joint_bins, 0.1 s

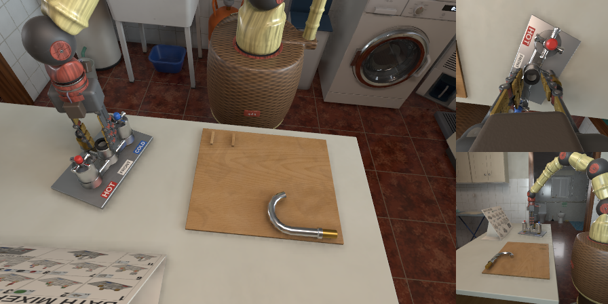R joints 41 23 28 78 0 50 -50, 511 -416 115, -1 0 -100, 15 -99 -1, 41. Torso joints 205. Camera 952 -96 686, -60 1 -80, -5 100 5

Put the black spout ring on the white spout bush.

128 128 128 128 128 128 128 92 128
